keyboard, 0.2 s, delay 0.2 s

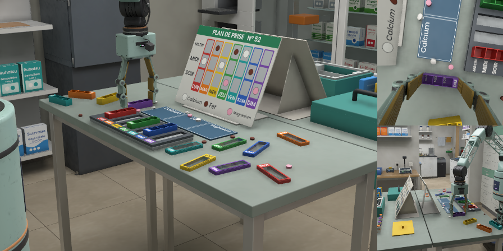R -188 515 1953, 0 100 0, -79 0 -61, 105. Base. Camera 546, 0 30 95, 100 1 0

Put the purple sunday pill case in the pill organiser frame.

> d6 r27 s19 x9
